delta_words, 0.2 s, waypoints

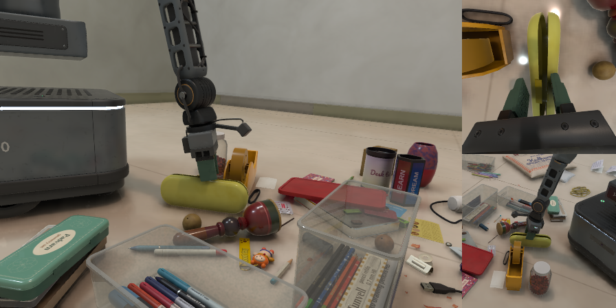R -41 222 687, 20 98 -3, -5 -2 -100, 37. Camera 311, 1 25 97, 100 -5 0

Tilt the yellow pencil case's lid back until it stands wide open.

R right 6 down 2 near 3 tipaway 1 cw 4 tipleft 2 close 1
